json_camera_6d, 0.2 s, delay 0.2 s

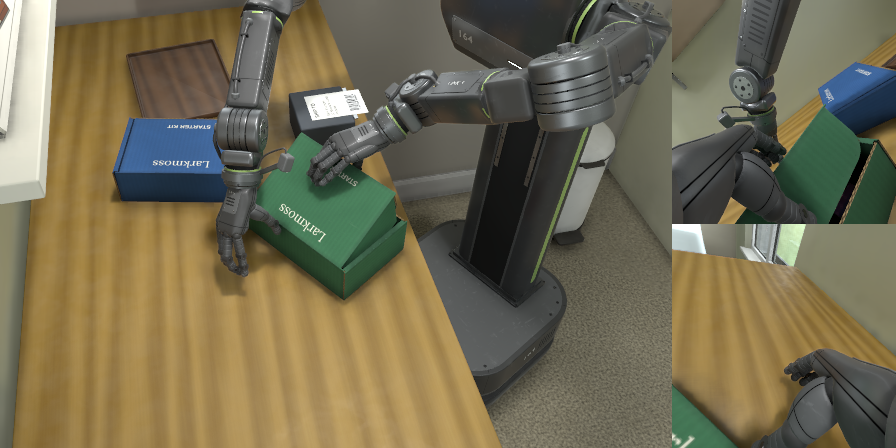R -126 41 1176, 37 65 66, -56 72 -40, 81, tips 14 -4 104, 18 89 104, 3 89 105, -11 90 102, -23 88 86. L -2 -87 1204, -33 69 65, 88 -2 47, 68, tips 14 1 106, 17 -81 107, 3 -79 105, -11 -79 102, -23 -79 90. Base. Camera 958, 1 -67 -74
{"right": {"position": [-0.126, 0.041, 1.176], "rotation": [0.737, 0.225, -0.637, -0.564, 0.723, -0.398], "gripper": 0.081, "thumb": [0.014, -0.004, 0.104], "index": [0.018, 0.089, 0.104], "middle": [0.003, 0.089, 0.105], "ring": [-0.011, 0.090, 0.102], "little": [-0.023, 0.088, 0.086]}, "left": {"position": [-0.002, -0.087, 1.204], "rotation": [-0.337, -0.728, 0.597, 0.882, -0.021, 0.471], "gripper": 0.068, "thumb": [0.014, 0.001, 0.106], "index": [0.017, -0.081, 0.107], "middle": [0.003, -0.079, 0.105], "ring": [-0.011, -0.079, 0.102], "little": [-0.023, -0.079, 0.090]}, "base": [0.000, 0.000, 0.000]}

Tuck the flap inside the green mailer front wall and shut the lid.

{"right": {"position": [-0.126, 0.041, 1.176], "rotation": [0.737, 0.225, -0.637, -0.565, 0.723, -0.398], "gripper": 0.081, "thumb": [0.014, -0.007, 0.103], "index": [0.018, 0.089, 0.104], "middle": [0.003, 0.090, 0.105], "ring": [-0.011, 0.090, 0.102], "little": [-0.024, 0.088, 0.085]}, "left": {"position": [-0.004, -0.081, 1.202], "rotation": [-0.320, -0.734, 0.599, 0.869, 0.024, 0.494], "gripper": 0.064, "thumb": [0.013, -0.004, 0.106], "index": [0.017, -0.083, 0.106], "middle": [0.003, -0.079, 0.105], "ring": [-0.011, -0.079, 0.103], "little": [-0.023, -0.080, 0.089]}, "base": [0.000, 0.000, 0.000]}
